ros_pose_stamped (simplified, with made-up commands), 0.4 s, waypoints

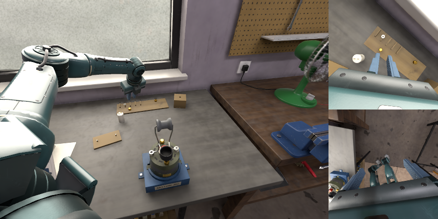R 351 -261 284, 1 0 -100, -37 -93 0, 110. L 545 549 111, 13 42 -90, 96 -29 0, 21. Base. Camera 101 48 525, 66 44 -61, 55 -83 0
right_pose: {position: {x: 0.3509, y: -0.2613, z: 0.2840}, orientation: {x: -0.982, y: 0.190, z: -0.003, w: 0.001}}
right_gripper: {position: 0.1100}
left_pose: {position: {x: 0.5448, y: 0.5487, z: 0.1106}, orientation: {x: -0.785, y: -0.578, z: -0.178, w: 0.134}}
left_gripper: {position: 0.0211}
base: {forward: 0.0000, left: 0.0000, turn_left: 0.000}

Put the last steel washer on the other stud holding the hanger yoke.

left_pose: {position: {x: 0.5566, y: 0.6318, z: 0.0608}, orientation: {x: -0.870, y: -0.447, z: -0.184, w: 0.093}}
base: {forward: 0.0001, left: 0.0000, turn_left: 0.000}
